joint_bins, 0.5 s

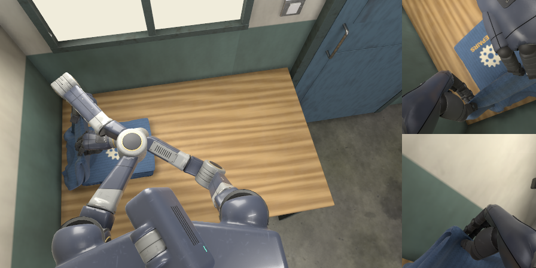R joints -16 43 -41 66 92 -37 -61, 438 300 258, 1 73 -69, 9 68 72, 3, tips 15 31 124, 21 50 126, 3 49 127, -13 49 123, -27 49 110. L joints -23 86 80 60 -78 -90 -122, 597 299 258, 7 61 -79, -14 79 60, 1, tips 17 -36 125, 20 -53 126, 6 -51 126, -12 -47 122, -27 -49 109. Torso joints 619. Base. Camera 4 -69 1314, 38 -8 -92, -17 -99 2

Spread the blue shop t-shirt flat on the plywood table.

150 111 120 138 127 115 117 0 128 128 128 128 128 128 128 128 128 128 128 128 128 128 128 112 115 133 130 137 139 141 0 128 128 128 128 128 128 128 128 128 128 128 128 128 128 128 127 128 128 128
